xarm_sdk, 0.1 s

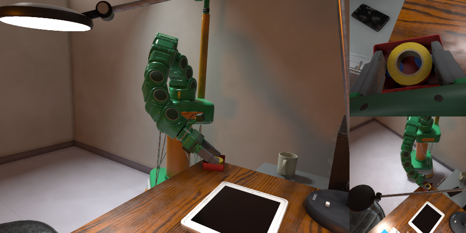R 808 -15 29, 32 76 -57, 92 -38 0, 67. Camera 1595 -291 338, -97 15 -20, 15 99 4
arm.set_servo_cartesian([808.1, -15.4, 28.7, 179.8, -55.3, 67.7])
arm.set_gripper_position(604)

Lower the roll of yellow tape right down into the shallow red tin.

arm.set_servo_cartesian([807.1, -19.5, 48.4, 179.6, -55.3, 67.9])
